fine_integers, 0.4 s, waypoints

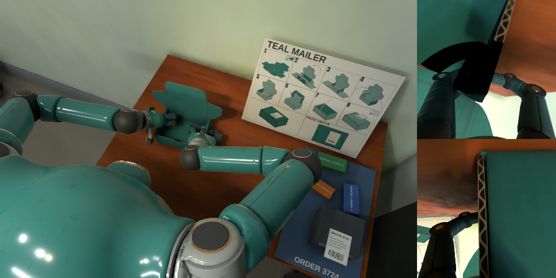R 482 -68 766, 76 9 -64, -10 99 1, 4, tips 0 -12 130, 12 10 129, -12 9 130. L 479 89 772, 62 -16 -76, -6 96 -26, 6, tips 0 14 129, 12 -7 132, -12 -10 132. Base. Camera 22 -250 1644, 43 17 -89, 34 -94 -1
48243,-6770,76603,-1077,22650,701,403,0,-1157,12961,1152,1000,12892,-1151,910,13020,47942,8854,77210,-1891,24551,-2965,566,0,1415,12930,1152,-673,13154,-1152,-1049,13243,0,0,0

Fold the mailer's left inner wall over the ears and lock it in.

48121,-6790,76554,-1085,22588,397,590,0,-1367,12971,1151,1174,12916,-1151,1063,13028,47824,9007,77493,-1655,24661,-2391,708,0,1578,12941,1151,-841,13161,-1152,-1199,13252,4,2,0
